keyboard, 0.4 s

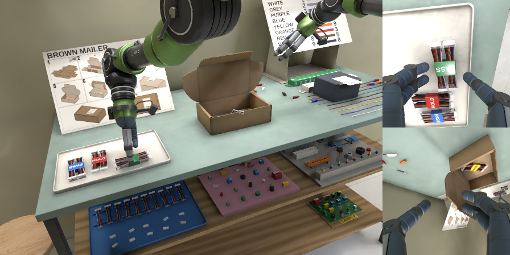R 289 238 960, -68 72 16, -23 -1 -97, 50, tips 0 -35 145, 12 34 147, -12 32 146. L -201 398 645, -5 100 -1, 18 0 -98, 56, tips 0 37 146, 12 -36 146, -12 -36 147. Base. Camera 443, -4 47 88, 100 8 0

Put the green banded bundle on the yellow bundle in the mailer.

R> x1 L> a2 f20 w1 q7 x9 thumb 0 1 1 index 0 1 0 middle 0 1 0
